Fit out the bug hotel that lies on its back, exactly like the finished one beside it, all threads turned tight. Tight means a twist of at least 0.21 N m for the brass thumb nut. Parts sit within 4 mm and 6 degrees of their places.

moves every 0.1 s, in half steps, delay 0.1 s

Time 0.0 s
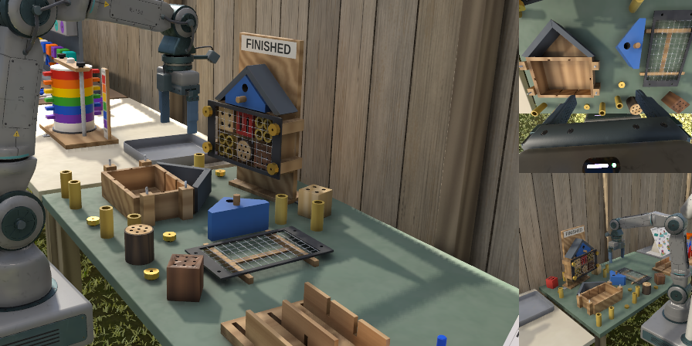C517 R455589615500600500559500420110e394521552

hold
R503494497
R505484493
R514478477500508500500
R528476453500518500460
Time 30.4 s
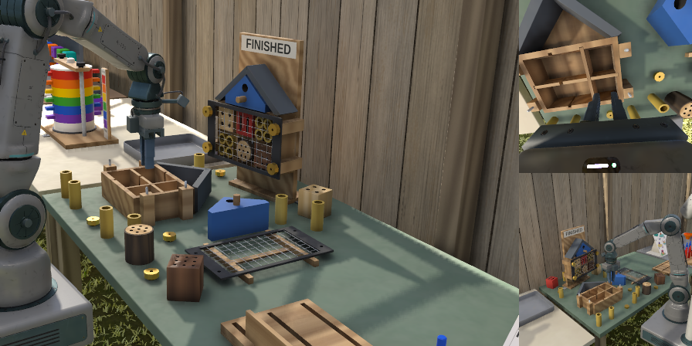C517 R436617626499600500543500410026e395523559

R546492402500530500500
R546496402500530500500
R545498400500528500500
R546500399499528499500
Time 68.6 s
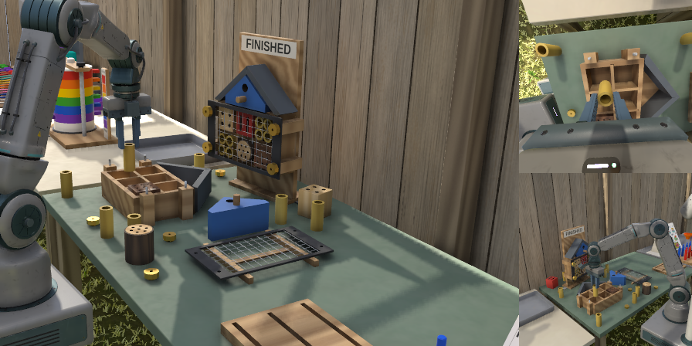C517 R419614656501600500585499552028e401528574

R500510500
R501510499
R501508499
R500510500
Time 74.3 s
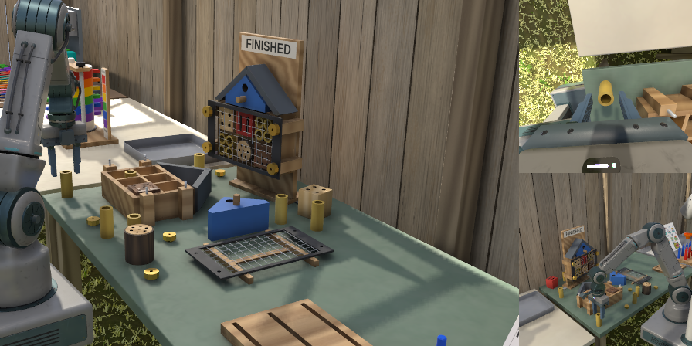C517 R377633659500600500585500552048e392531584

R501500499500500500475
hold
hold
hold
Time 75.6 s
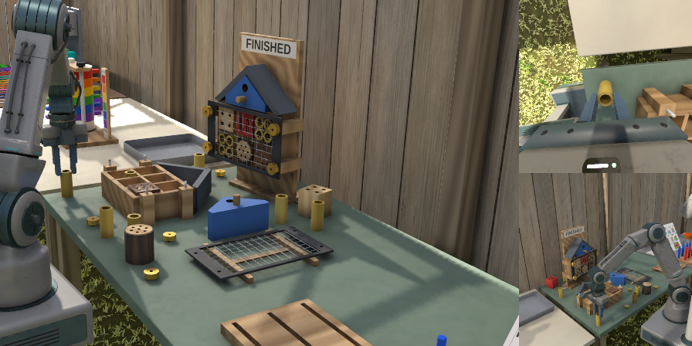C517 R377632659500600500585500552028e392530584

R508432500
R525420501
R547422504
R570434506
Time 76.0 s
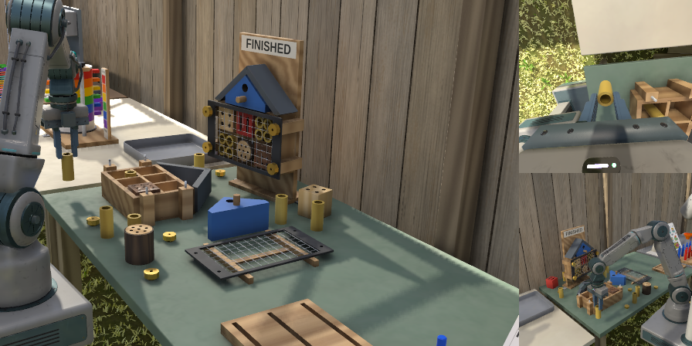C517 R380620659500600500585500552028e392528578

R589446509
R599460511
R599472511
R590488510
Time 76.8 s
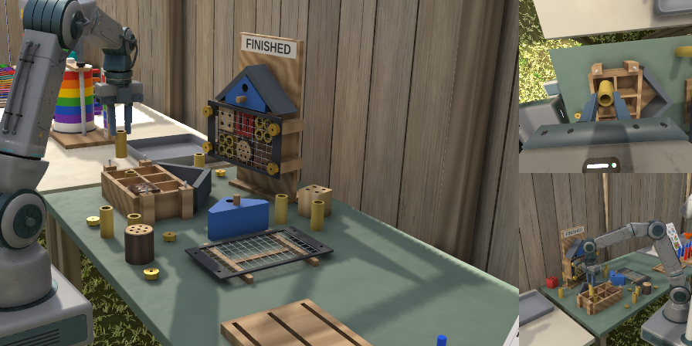C517 R414607662500600500585500552028e401529578

R506520500
R500512500
hold
hold
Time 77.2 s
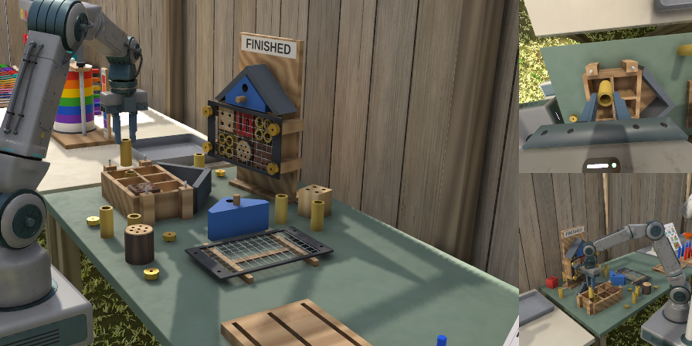C517 R416612663500600500585500552028e402530579

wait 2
R499500499
R497500497
R494502497
R494504497
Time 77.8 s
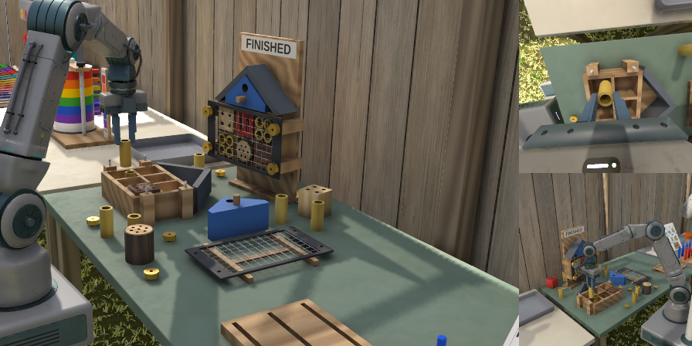C517 R415613662500600500585500552028e402530579

R496506498
R499506499
R499508499
R500510500
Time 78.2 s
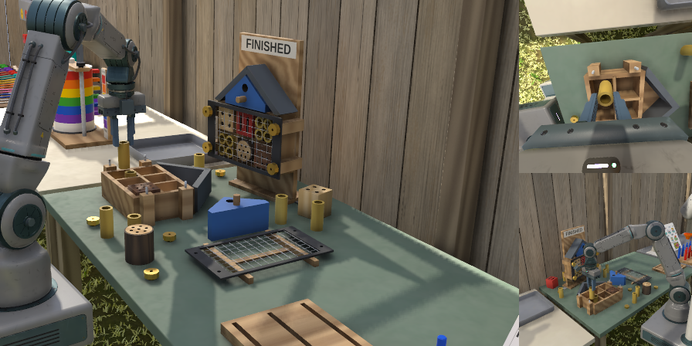C517 R414614662500600500585500552028e402530579

R501510499
R503510497
R503508497
R501510499
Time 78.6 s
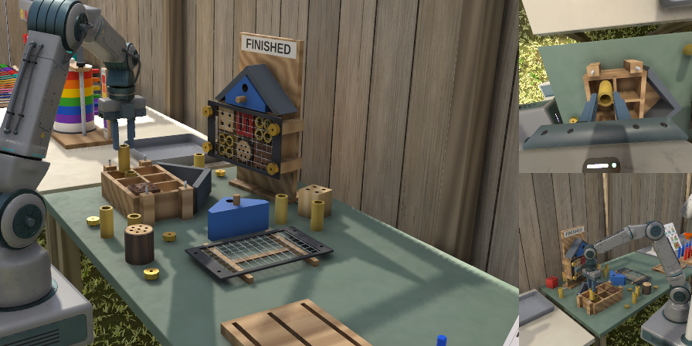C517 R415616662500600500585500552028e402530579

R500508500
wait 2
R500500500
hold
R500504500
R501508501
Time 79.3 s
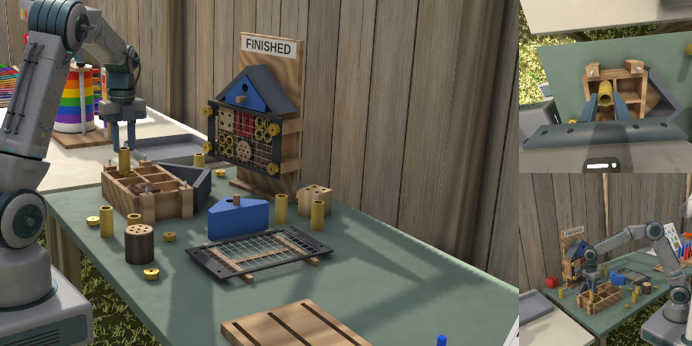C517 R415617662500600500585500552028e402530580

R503518503
R504530504
R503538503
R503542500
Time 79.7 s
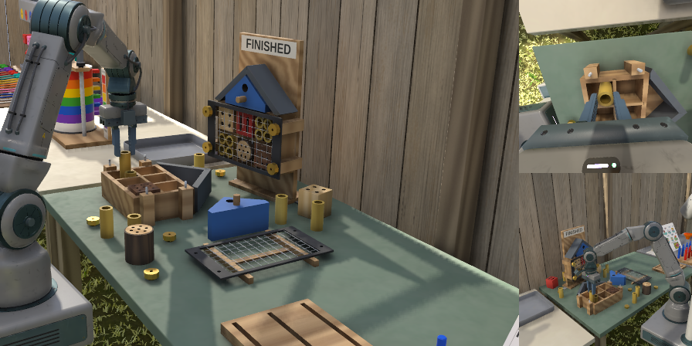C517 R415621662500600500585500552028e403531581

R503538500
R500532500
R500522500
R500514500
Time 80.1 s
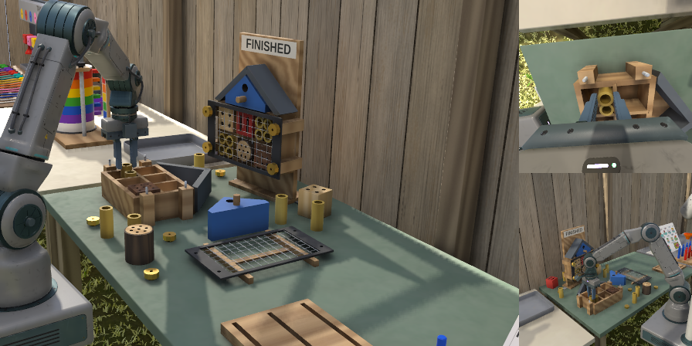C517 R416629663500600500585500552028e405533584

R500508500
hold
hold
R500500500500500500510
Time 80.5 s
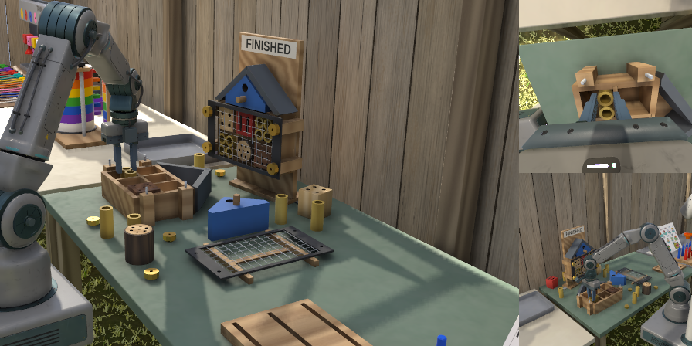C517 R416632663500600500585500552028e405533585

R500500500500500500505
hold
R500492500
R500478500
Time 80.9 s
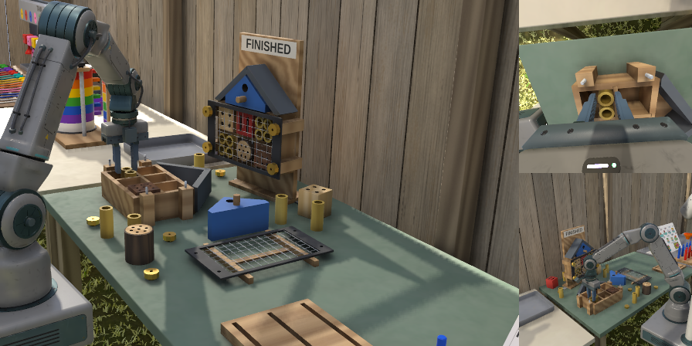C517 R416632663500600500585500552033e405533585

R500458500
R500444497
R502444487
R506452473
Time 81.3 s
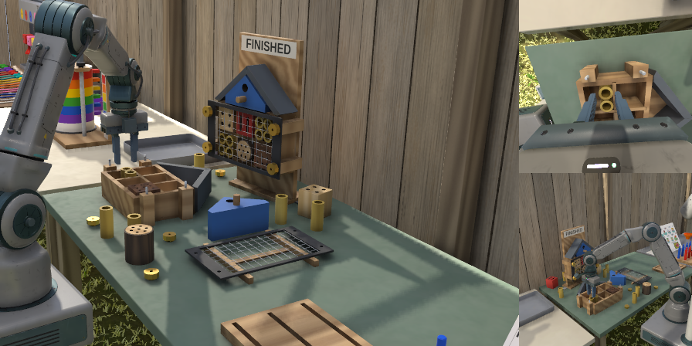C517 R415624663500600500585500552033e404532582

R514466450
R519476426499500501515
R523486409
R525494402500500500500
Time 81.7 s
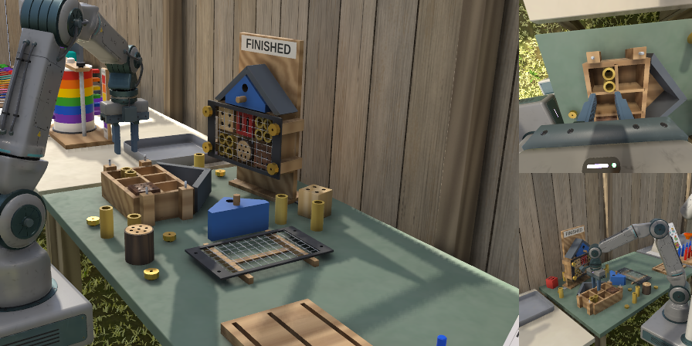C517 R418616652500600500585500552042e400527572

R525500399
R524500398
R524504398
R525506399
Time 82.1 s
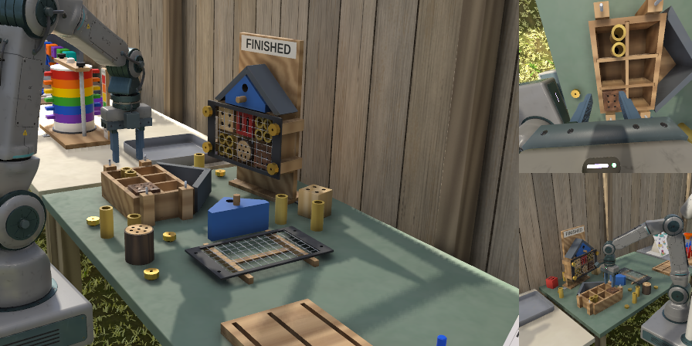C517 R423615631500600500585500552048e392522556

R525508399
R525508399
R525510399
R525512402
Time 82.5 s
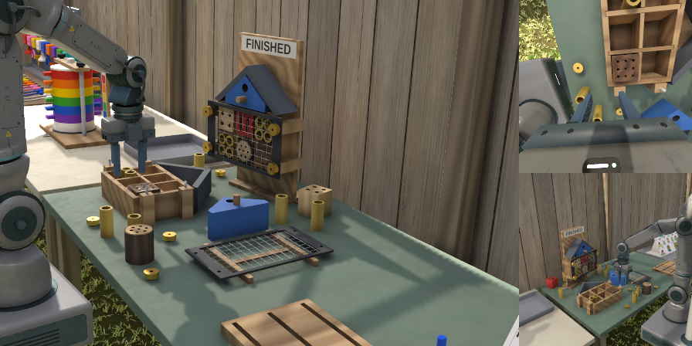C517 R428617609500600500585500552048e383520544

R522516408
R520520417
R516526437
R511528458
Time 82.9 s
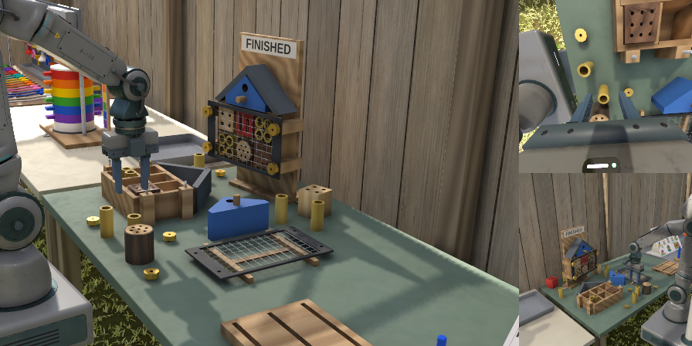C517 R433620590500600500585500552048e376521537

R507526478
R503518492
R501510499
hold
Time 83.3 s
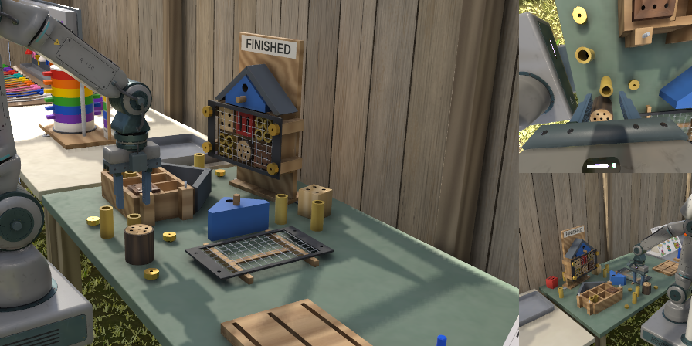C517 R435626584500600500585500552048e376521537

hold
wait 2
R501506501
R500516503
R500528503
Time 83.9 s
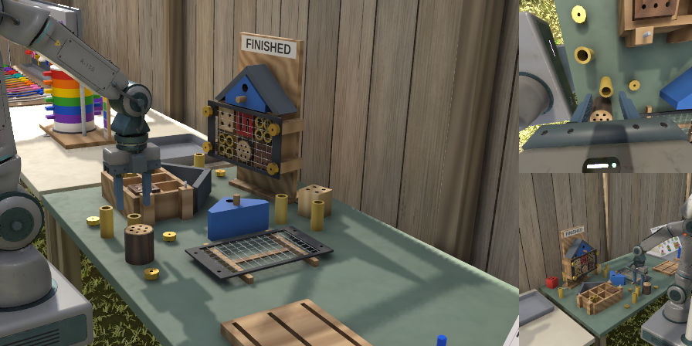C517 R435627584500600500585500552048e377521538

R500532503
R501526501
R500516500
R500508500
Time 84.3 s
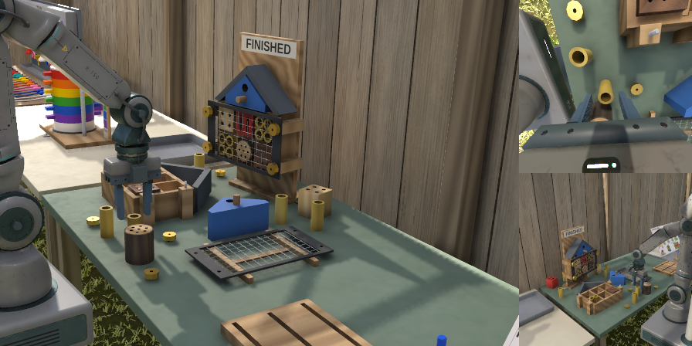C517 R435632584500600500585500552048e381520540

R500504500
hold
hold
R500500500500500500475
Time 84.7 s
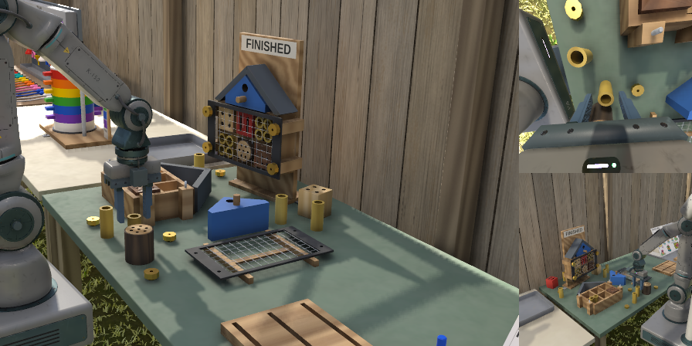C517 R435634584500600500585500552048e381520541

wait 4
R500500500500500500494
hold
hold
R500488500
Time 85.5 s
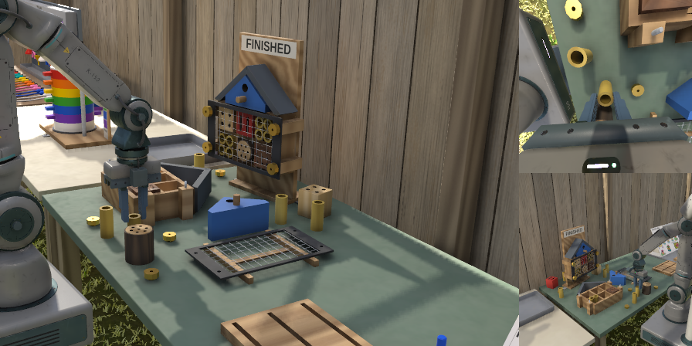C517 R434634584500600500585500552028e381520541

R501474501
R506452503500502500500
R514436509500506500500
R530430524500516500500
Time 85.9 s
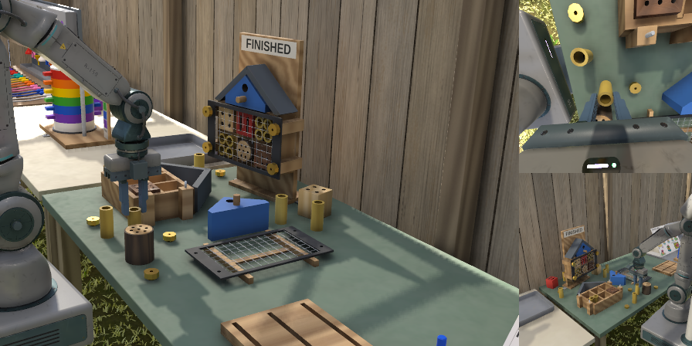C517 R435628585500600500586500552028e378520539

R542436540500526500500
R545452553500534500500
R541464560500538500500
R532472565500538500500
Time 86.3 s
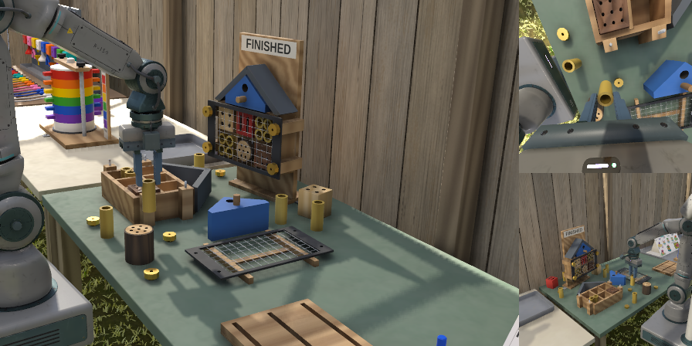C517 R443615592500600500593500536028e381520541

R525476566500538500500
R518480567501538499500
R514484569501538499500
R506488570500538500500
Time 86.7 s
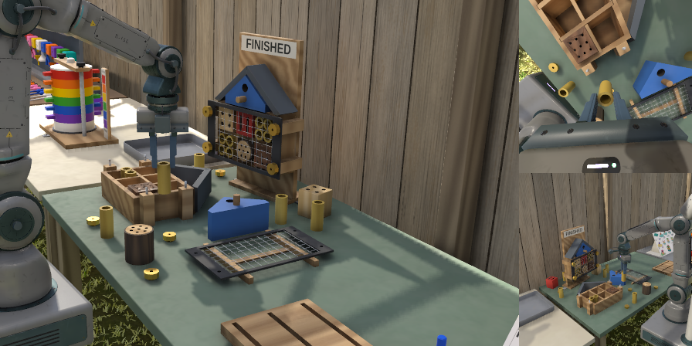C517 R449609606500600500600500508028e390521548

R502490568500538500500
R495492569500538500500
R488494570501538501500
R481500568503536500500
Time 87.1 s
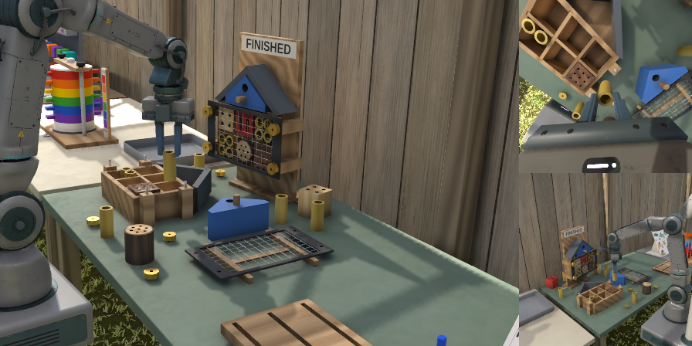C517 R449607621500600499598500480028e397522556

R477506561501534499500
R475516550500528500500
R475524538500520500500
R485524522
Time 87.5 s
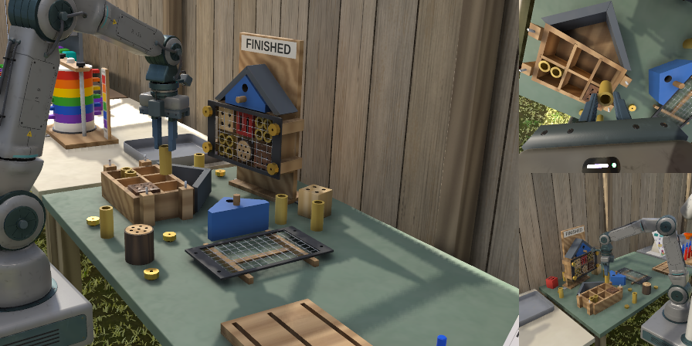C517 R444608634500600499590500456028e401524563

R491518508
R499510501501502501500
hold
R500500497500500500500
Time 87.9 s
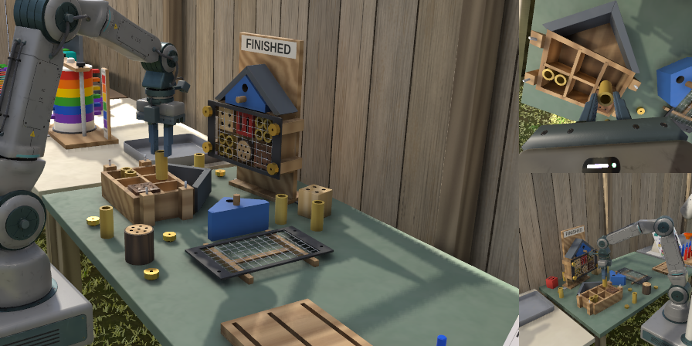C517 R442612638500600500588500452028e402525565

hold
hold
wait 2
R503502500
R504504499501500501500
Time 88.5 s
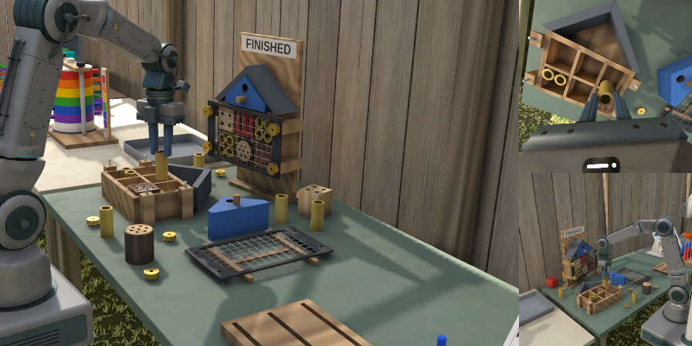C517 R442612637500600500588500452028e402525565

R504506499
R503508500501500501500
R501510501
R500512500
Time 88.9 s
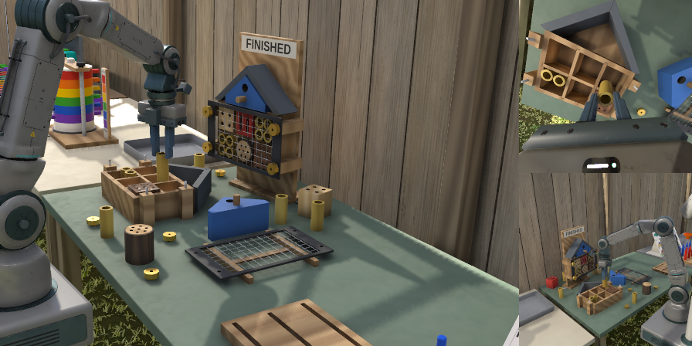C517 R443614637499600501588501452028e403525565

R500510500
R500508500
R500510500
R499510499
